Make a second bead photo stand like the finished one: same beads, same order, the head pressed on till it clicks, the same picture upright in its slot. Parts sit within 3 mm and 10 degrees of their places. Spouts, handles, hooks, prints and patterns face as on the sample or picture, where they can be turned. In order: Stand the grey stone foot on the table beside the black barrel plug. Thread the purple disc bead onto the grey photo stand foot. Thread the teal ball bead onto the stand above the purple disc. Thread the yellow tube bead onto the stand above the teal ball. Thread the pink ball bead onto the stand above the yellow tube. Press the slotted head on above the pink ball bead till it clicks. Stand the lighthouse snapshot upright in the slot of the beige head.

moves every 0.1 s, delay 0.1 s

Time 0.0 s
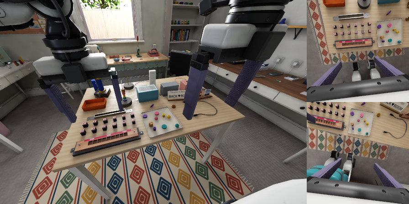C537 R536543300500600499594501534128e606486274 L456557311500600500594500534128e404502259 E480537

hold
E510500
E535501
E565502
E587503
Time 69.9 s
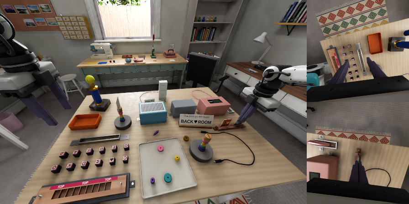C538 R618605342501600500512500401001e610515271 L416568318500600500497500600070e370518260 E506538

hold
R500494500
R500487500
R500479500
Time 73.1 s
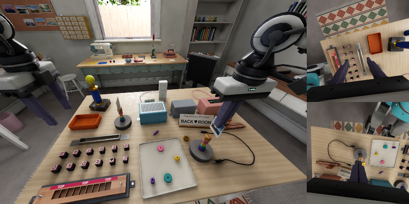C538 R556572307500600500401500489001e609493255 L416567318500600500497500600070e370518260 E506538

R498501499499500500500
hold
hold
R499500500
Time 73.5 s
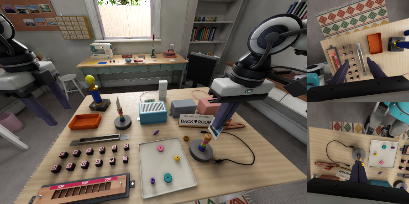C538 R556572307500600500401500489001e609493256 L416567318500600500497500600070e370518260 E506538

R497501500
R495502500
R495503499
R497503499
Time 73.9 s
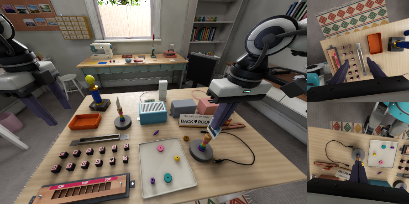C538 R554573307500600499401500489001e608493256 L416567318500600500497500600070e370518260 E506538

R499503500
hold
R500501500
hold
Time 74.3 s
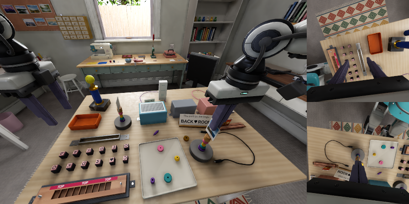C538 R554574307500600500401500489001e608493257 L416567318500600500497500600070e370518260 E506538

hold
R500501500
R500502500
R501504500
R501505500
R500505500
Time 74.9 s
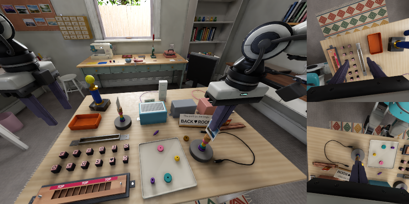C538 R554575307500600499401500489001e608493257 L416567318500600500497500600070e370518260 E506538

R500505500
R500505500
R500504500
hold
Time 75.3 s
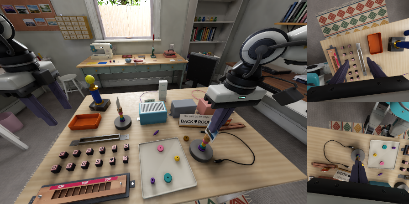C538 R554577307500600499401500489001e608494257 L416567318500600500497500600070e370518260 E506538

hold
hold
R500500501501500500523
hold
R500500500
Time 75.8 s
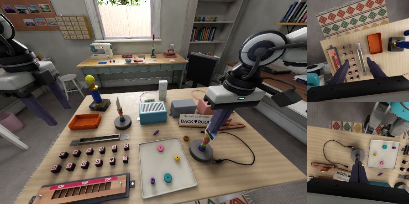C538 R554577307500600500401500489001e608494257 L416567318500600500497500600070e370518260 E506538

hold
hold
hold
R500498500
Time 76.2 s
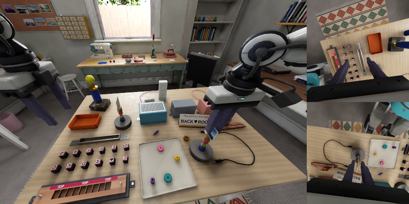C538 R554577307500600500401500489024e608494257 L416567318500600500497500600070e370518260 E506538

R500494500
R500487500
R500480500
R500476500500500500540e500496496
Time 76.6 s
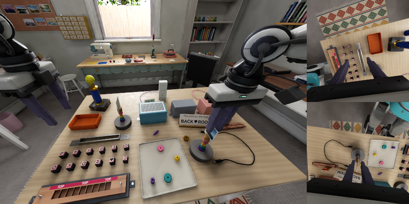C538 R554573307500600500401500489024e608492256 L416567318500600500497500600070e370518260 E506538

R500475499499500500540
R500478500499500500540
R499484500500500500540
R500492500500500500540
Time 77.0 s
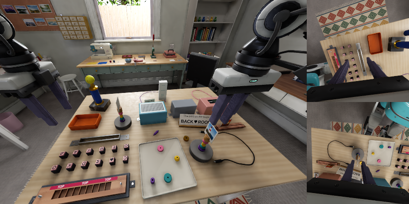C538 R554563307500600500401500489050e607490254 L416568318500600500497500600070e370518260 E506538

R500497500500500500530
hold
R500500500
hold
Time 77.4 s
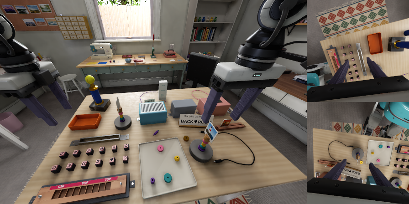C538 R554562307500600500401500489091e607490254 L416568318500600500497500600070e370518260 E506538

hold
hold
hold
hold
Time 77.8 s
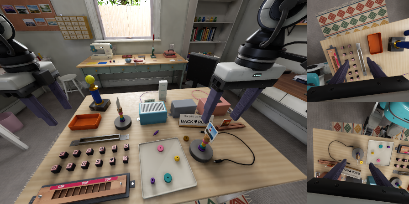C538 R554562307500600500401500489091e607490254 L416568318500600500497500600070e370518260 E506538

hold
hold
hold
hold
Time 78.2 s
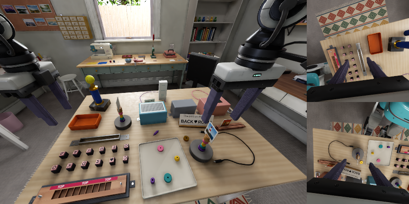C538 R554562307500600500401500489091e607490254 L416568318500600500497500600070e370518260 E506538

done
